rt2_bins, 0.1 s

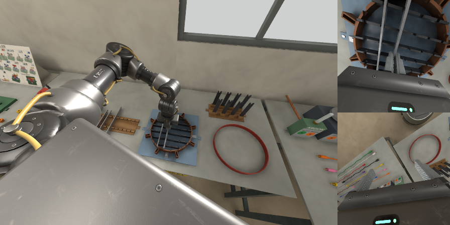R 418 -476 460, 0 0 -100, 0 100 0, 110. L 420 217 70, 0 0 -100, 33 -94 0, 5. Base. Head 30 53. Camera 115 37 692, 52 30 -80, 50 -87 0

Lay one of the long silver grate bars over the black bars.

0 128 128 128 128 128 128 0 128 129 125 128 128 128 255 128 128 128 128 128
